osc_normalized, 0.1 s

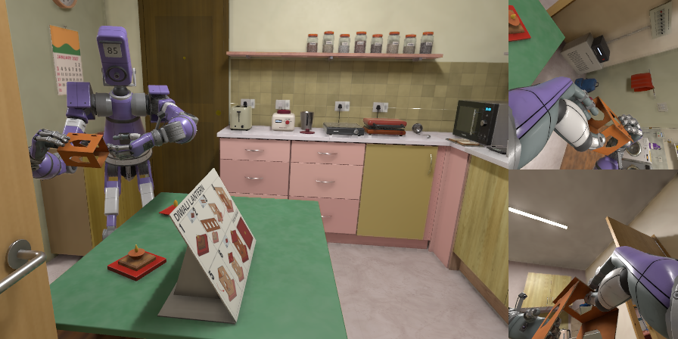R 623 -172 1090, 41 91 0, 45 -20 87, 0, tips 16 39 124, 21 50 125, 4 50 125, -13 48 121. L 648 -15 1080, -40 -91 5, -78 37 51, 33, tips 15 -23 124, 21 -71 125, 4 -71 125, -12 -71 122. Base. Camera 1938 72 1303, -91 32 -25, 33 94 2

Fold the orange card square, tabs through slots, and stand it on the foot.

[0.000, 0.000, 0.000, 0.000, 0.000, 0.000, 1.00, -0.005, -0.006, 0.006, 0.000, 0.000, 0.000, -0.001, -0.010, -0.003, 0.000, 0.000, 0.000, 0.000, 0.000, 0.000, 0.000, 0.000, 0.000, 0.31, 0.000, 0.000, 0.000, 0.000, 0.000, 0.000, 0.000, 0.000, 0.000, 0.000, 0.000, 0.000, 0.055, -0.096, 0.044]
